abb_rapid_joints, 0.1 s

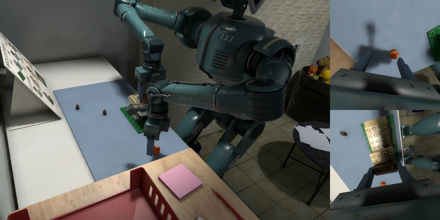R joints 103 27 -103 119 -83 79 1, 349 -62 149, 0 -1 -100, -100 2 0, 62. L joints 97 36 -112 106 91 -71 24, 431 135 79, 0 0 -100, -71 -71 0, 72. Torso joints 341. Base. Camera 795 682 659, -49 -68 -55, -85 52 11
T_ROB_R: MoveAbsJ [102.8,27.3,-103.0,119.0,-83.1,79.1,0.7], vmax, fine, tool0;
T_ROB_R: g_MoveTo 62.5;
T_ROB_L: MoveAbsJ [97.1,35.7,-111.7,106.3,90.6,-71.3,24.4], vmax, fine, tool0;
T_ROB_L: g_MoveTo 72.5;
Set_torso [341.3];
Set_base [0.0,0.0,0.0];

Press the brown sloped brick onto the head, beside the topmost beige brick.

T_ROB_R: MoveAbsJ [101.6,27.4,-104.1,119.3,-84.8,78.2,1.1], vmax, fine, tool0;
T_ROB_R: g_MoveTo 52.9;
